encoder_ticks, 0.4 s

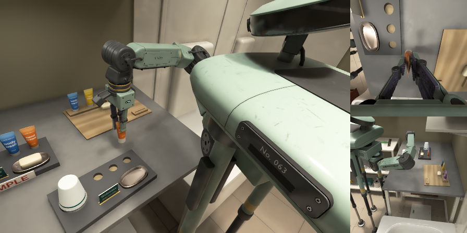R joints 15 111 -65 123 -59 98 3, 432 277 972, 1 0 -100, 93 37 1, 14. Torso joints 589. Base. Camera -92 371 1408, 70 -41 -58, -40 -90 14
2220,3308,1313,3452,1378,3167,2086,14,589,0,0,2048

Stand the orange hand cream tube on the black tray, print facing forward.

2183,3329,1317,3542,1409,3103,2203,10,589,0,0,2048
